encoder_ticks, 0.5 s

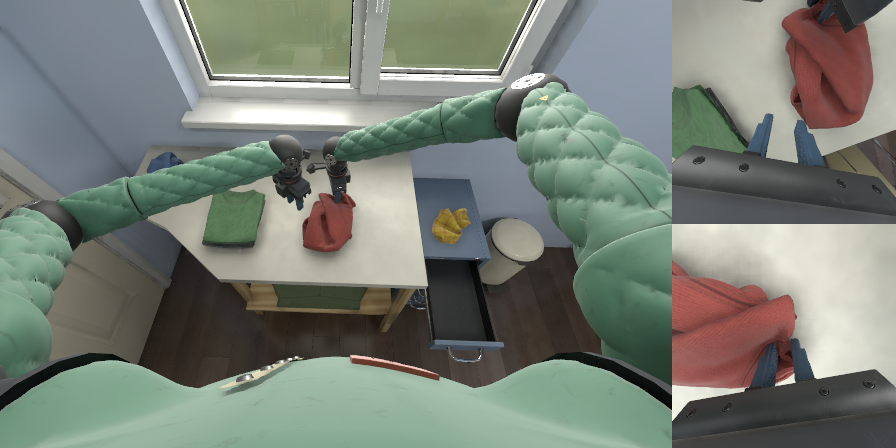R joints 77 16 -120 77 86 -56 -36, 781 -3 796, -5 -1 -100, 98 18 -5, 20. L joints 49 40 -74 108 57 -88 22, 668 126 910, 1 0 -100, -67 -74 0, 31. Torso joints 889. Base. Head 0 57. Camera 136 2 1633, 53 0 -85, 0 -100 0
2924,2228,684,2919,3032,1409,1643,20,2610,2499,1204,3273,2694,1049,2301,31,889,0,0,2048,2047,2700

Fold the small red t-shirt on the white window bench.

2923,2231,682,2925,3026,1411,1654,7,2610,2499,1204,3273,2695,1049,2300,31,889,0,0,2048,2048,2700
